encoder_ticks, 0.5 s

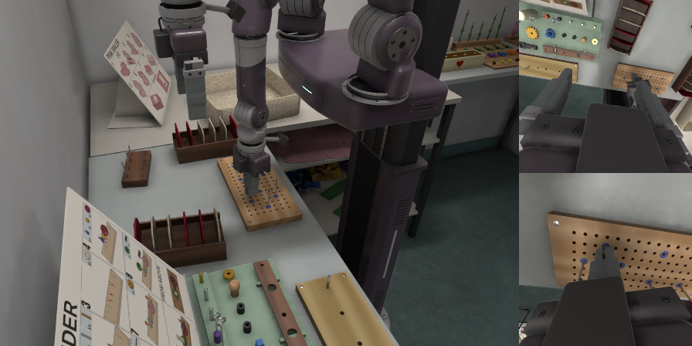R joints -46 45 50 87 17 -1 10, 268 22 60, 1 0 -100, 33 -94 0, 3. L joints 2 9 18 98 0 55 -2, 428 196 420, 0 0 -100, 0 -100 0, 94. Torso joints 865. Base. Camera 525 837 718, -26 -77 -58, -95 32 1
1524,2556,2612,3038,2239,2032,2162,3,2066,2146,2256,3167,2048,2670,2030,94,865,0,0,2048

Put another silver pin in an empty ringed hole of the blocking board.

1524,2557,2627,3022,2235,2030,2166,22,2066,2146,2255,3167,2048,2671,2030,94,864,0,0,2048
